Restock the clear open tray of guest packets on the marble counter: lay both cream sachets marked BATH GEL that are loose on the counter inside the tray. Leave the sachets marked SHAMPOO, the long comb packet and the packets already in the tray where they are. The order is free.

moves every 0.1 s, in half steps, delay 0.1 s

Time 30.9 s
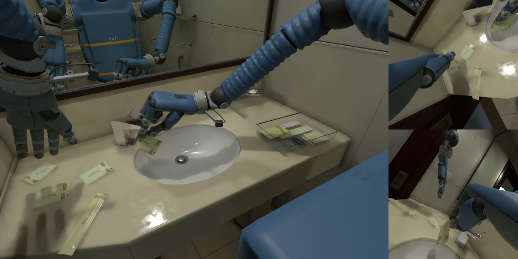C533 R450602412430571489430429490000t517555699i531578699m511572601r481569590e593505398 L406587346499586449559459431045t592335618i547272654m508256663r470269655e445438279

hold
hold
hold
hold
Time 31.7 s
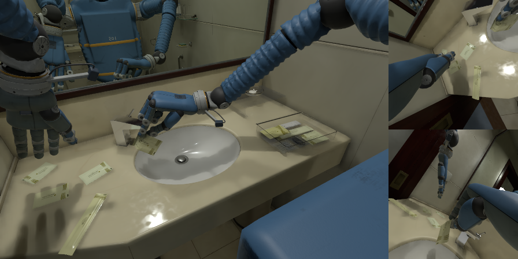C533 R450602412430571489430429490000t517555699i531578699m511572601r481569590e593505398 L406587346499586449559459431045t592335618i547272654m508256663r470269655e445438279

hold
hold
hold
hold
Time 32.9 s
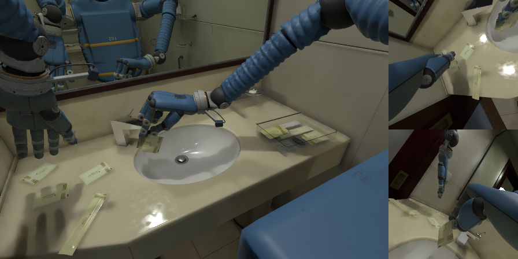C533 R450602412430571489430429490000t514554699i532573697m511572601r481569590e593505398 L406587346499586449559459431045t592335618i547272654m508256663r470269655e445438279

hold
hold
hold
hold
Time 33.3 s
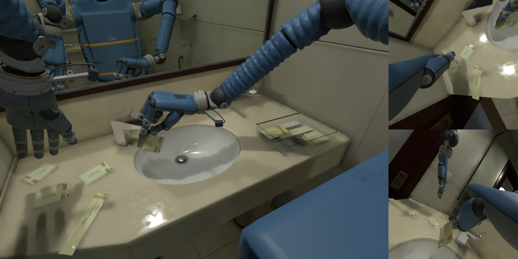C533 R450602412430571489430429490000t513555699i532573697m511572601r481569590e593505398 L406587346499586449559459431045t592335618i547272654m508256663r470269655e445438279

hold
hold
hold
hold
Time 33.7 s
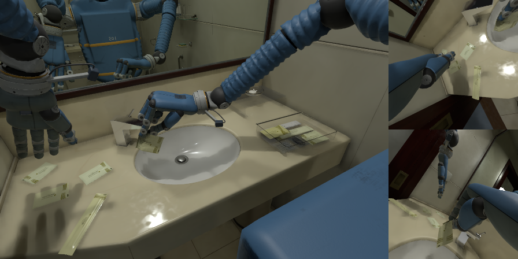C533 R450602412430571489430429490000t513556698i532575698m511572601r481569590e593505398 L406587346499586449559459431045t592335618i547272654m508256663r470269655e445438279

hold
hold
hold
hold
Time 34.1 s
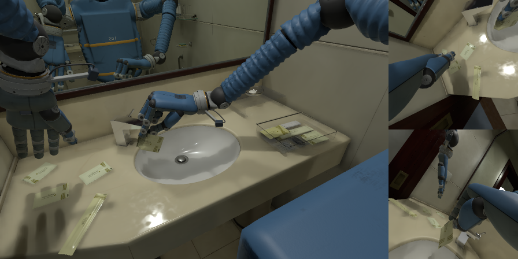C533 R450602412430571489430429490000t512557698i532575698m511572601r481569590e593505398 L406587346499586449559459431045t592335618i547272654m508256663r470269655e445438279

R522494505500508500500
R543490512499518498500
R572484520498532497500
R594480525498540497500e619488521
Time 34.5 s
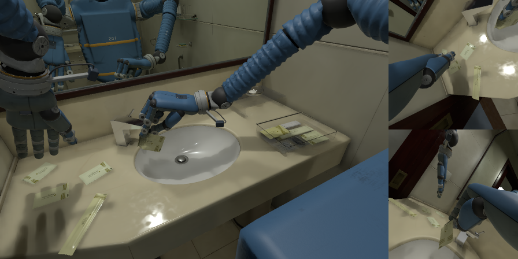C533 R452602412430571491429430492000t512558698i532575698m511572601r481569590e596505398 L406588346499586448559459431045t592335618i547272654m508256663r470269655e445438279

R608478527496546495500
R615478526496546495500
R612478526496546495500
R611478527497546492500
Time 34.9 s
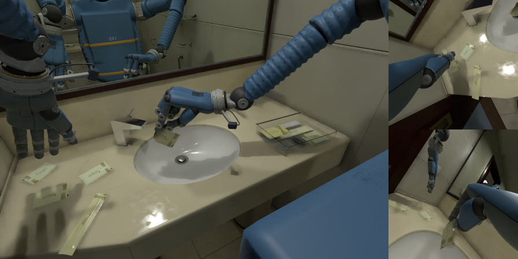C533 R467599418431572507428431510000t512557698i532574697m511572601r481569590e616501401 L406587346499586448559459431045t592335618i547272654m508256663r470269655e445439279

R609482528497548492500
R609482531498548491500
R609482531498548491500
R610480533497550490500
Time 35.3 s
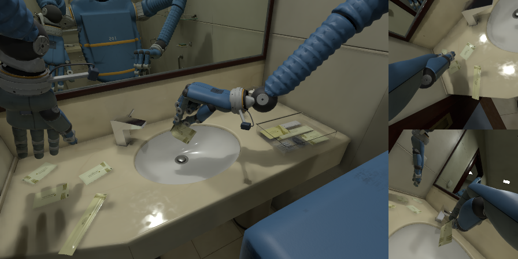C533 R484596423437574522432433530000t515556699i532576698m511572601r481569590e626492399 L406587346499586448559459431045t592335618i547272654m508256663r470269655e444439279

R610480536497550490500
R610480536497550490500
R608480537498550491500e502452480
R608480537498552491500e499456483
